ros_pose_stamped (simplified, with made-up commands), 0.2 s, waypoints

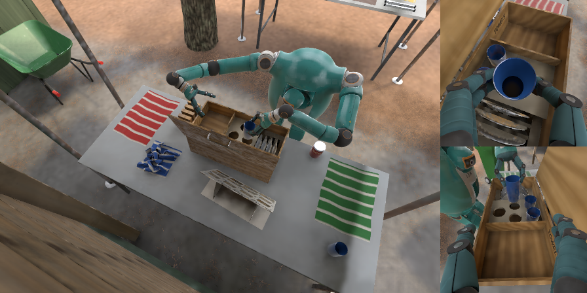R 392 -445 369, 1 85 -52, 100 -1 1, 126, tips 0 -75 146, 12 74 147, -12 74 147. L 394 -180 305, 19 -66 -73, -96 -28 1, 57, tips 0 39 145, 12 -35 147, -12 -35 146. Base. Camera 1111 5 1382, -43 -23 -87, -42 91 -3
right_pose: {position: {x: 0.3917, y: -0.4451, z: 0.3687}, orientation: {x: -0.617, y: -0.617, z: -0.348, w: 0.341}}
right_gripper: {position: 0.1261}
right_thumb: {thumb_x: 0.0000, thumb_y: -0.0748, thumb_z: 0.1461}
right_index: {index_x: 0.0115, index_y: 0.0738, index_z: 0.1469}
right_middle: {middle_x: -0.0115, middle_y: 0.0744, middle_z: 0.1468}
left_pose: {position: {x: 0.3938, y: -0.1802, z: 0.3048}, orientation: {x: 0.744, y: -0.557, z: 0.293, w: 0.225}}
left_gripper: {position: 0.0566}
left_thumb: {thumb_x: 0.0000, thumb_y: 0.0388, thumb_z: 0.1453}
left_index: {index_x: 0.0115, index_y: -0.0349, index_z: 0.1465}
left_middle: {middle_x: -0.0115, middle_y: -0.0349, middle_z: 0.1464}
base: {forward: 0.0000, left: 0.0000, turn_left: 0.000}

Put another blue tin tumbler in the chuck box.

right_pose: {position: {x: 0.3916, y: -0.4451, z: 0.3692}, orientation: {x: -0.617, y: -0.617, z: -0.349, w: 0.341}}
right_index: {index_x: 0.0115, index_y: 0.0745, index_z: 0.1470}
right_middle: {middle_x: -0.0115, middle_y: 0.0743, middle_z: 0.1469}
left_pose: {position: {x: 0.3936, y: -0.1803, z: 0.2727}, orientation: {x: 0.745, y: -0.557, z: 0.292, w: 0.224}}
left_gripper: {position: 0.0426}
left_thumb: {thumb_x: 0.0000, thumb_y: 0.0205, thumb_z: 0.1416}
left_index: {index_x: 0.0115, index_y: -0.0201, index_z: 0.1437}
left_middle: {middle_x: -0.0115, middle_y: -0.0192, middle_z: 0.1434}
base: {forward: 0.0001, left: 0.0004, turn_left: 0.000}
